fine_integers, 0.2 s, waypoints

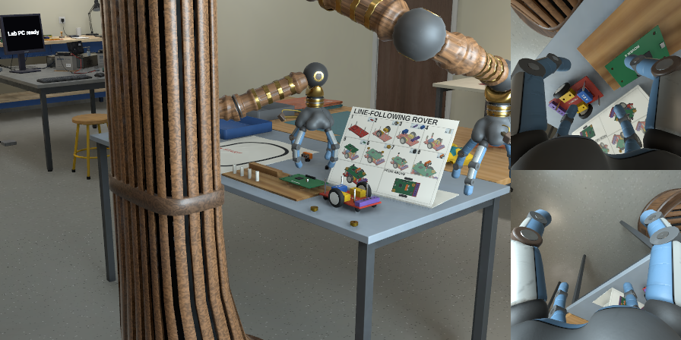R 514 -631 968, 0 0 -100, 0 100 0, 195, tips 0 -110 179, 109 0 179, 0 109 179, -109 0 179. L 469 -2 914, 0 0 -100, -8 100 0, 133, tips 0 80 179, 72 0 179, 0 -72 179, -72 0 179. Base. Camera -1030 -1512 1467, 61 74 -27, 77 -64 -1
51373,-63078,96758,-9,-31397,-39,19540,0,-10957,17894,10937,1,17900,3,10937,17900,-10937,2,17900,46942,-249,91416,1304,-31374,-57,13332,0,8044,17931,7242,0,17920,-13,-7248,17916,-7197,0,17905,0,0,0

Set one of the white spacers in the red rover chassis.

51373,-63062,96771,-8,-31408,-17,19540,0,-10955,17894,10935,1,17901,3,10935,17900,-10935,3,17901,46546,1381,91382,1856,-31309,-27,11465,0,7147,17931,6041,-1,17920,-13,-6047,17916,-6000,0,17905,6,-1,0
